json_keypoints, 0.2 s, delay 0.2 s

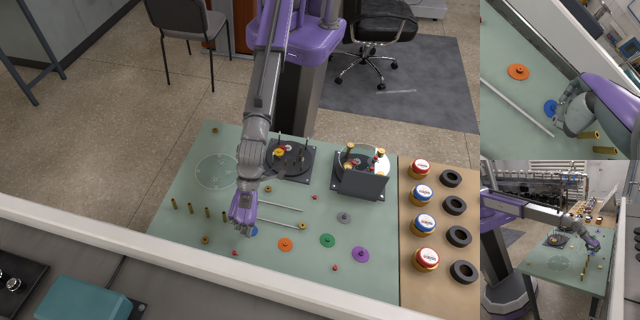R 787 306 22, 0 0 -100, 93 35 0, 0, tips 17 38 105, 19 58 104, 7 36 87, -9 32 78, -19 32 71. Base. Camera 1145 536 852, -52 -37 -77, -54 84 -4
{"arm": {"points": [787.2, 306.6, 142.2, 777.6, 302.9, 22.2, 796.3, 310.0, 22.2], "thumb": [17.2, 38.0, 104.6], "index": [18.8, 58.3, 104.1], "middle": [6.7, 36.3, 86.8], "ring": [-8.8, 31.7, 78.0], "little": [-18.6, 31.8, 70.5]}, "base": [0.0, 0.0, 0.000]}

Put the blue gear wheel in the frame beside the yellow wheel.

{"arm": {"points": [787.3, 306.6, 141.9, 777.7, 302.9, 21.9, 796.4, 310.0, 21.9], "thumb": [18.0, 38.4, 102.3], "index": [19.3, 55.2, 103.1], "middle": [6.7, 35.3, 84.3], "ring": [-8.8, 30.7, 75.5], "little": [-17.1, 31.8, 68.5]}}
